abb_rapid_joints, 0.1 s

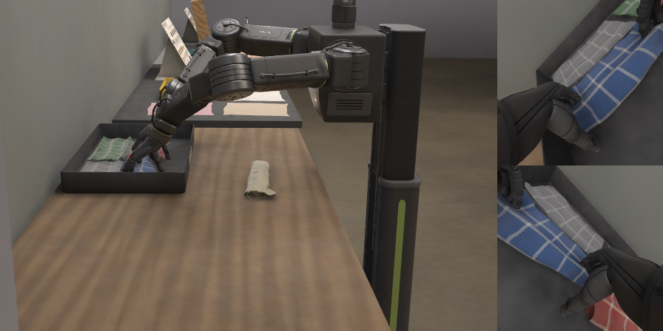R joints 97 26 -122 92 61 -51 81, 577 -94 32, -12 -1 -99, 99 4 -12, 73, tips 12 -3 105, 18 81 106, 3 85 106, -11 80 102, -23 81 90. L joints 91 28 -115 91 59 -55 78, 576 91 25, -13 0 -99, -99 3 13, 75, tips 13 4 105, 18 -83 106, 3 -85 105, -11 -83 102, -23 -82 89. Torso joints 740. Base. Camera 380 1883 570, -4 -96 -27, -100 4 1
T_ROB_R: MoveAbsJ [96.9,26.3,-122.0,92.4,60.9,-50.6,80.7], vmax, fine, tool0;
T_ROB_R: g_MoveTo 73.1;
T_ROB_R: Set_thumb [12.3,-2.9,105.2];
T_ROB_R: Set_index [17.8,81.0,105.6];
T_ROB_R: Set_middle [3.3,84.7,105.5];
T_ROB_R: Set_ring [-10.7,80.4,101.8];
T_ROB_R: Set_little [-23.0,80.5,89.6];
T_ROB_L: MoveAbsJ [91.4,27.7,-115.0,91.2,58.8,-54.8,78.0], vmax, fine, tool0;
T_ROB_L: g_MoveTo 75.5;
T_ROB_L: Set_thumb [12.7,4.2,104.7];
T_ROB_L: Set_index [18.0,-83.2,105.6];
T_ROB_L: Set_middle [3.1,-84.5,104.6];
T_ROB_L: Set_ring [-10.6,-83.0,102.4];
T_ROB_L: Set_little [-23.1,-82.5,88.7];
Set_torso [740.3];
Set_base [0.0,0.0,0.0];

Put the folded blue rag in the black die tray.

T_ROB_R: MoveAbsJ [99.0,28.4,-122.9,95.9,55.9,-47.4,80.4], vmax, fine, tool0;
T_ROB_R: g_MoveTo 66.5;
T_ROB_R: Set_thumb [12.3,-0.9,104.3];
T_ROB_R: Set_index [17.9,78.3,106.2];
T_ROB_R: Set_middle [3.3,80.0,105.4];
T_ROB_R: Set_ring [-10.7,78.6,101.9];
T_ROB_R: Set_little [-23.2,79.2,90.3];
T_ROB_L: MoveAbsJ [91.3,27.7,-115.1,91.1,59.0,-54.8,77.9], vmax, fine, tool0;
T_ROB_L: g_MoveTo 75.0;
T_ROB_L: Set_thumb [12.8,4.1,104.8];
T_ROB_L: Set_index [17.9,-83.1,105.6];
T_ROB_L: Set_middle [2.7,-83.4,105.0];
T_ROB_L: Set_ring [-10.5,-83.2,102.3];
T_ROB_L: Set_little [-23.4,-83.0,88.2];
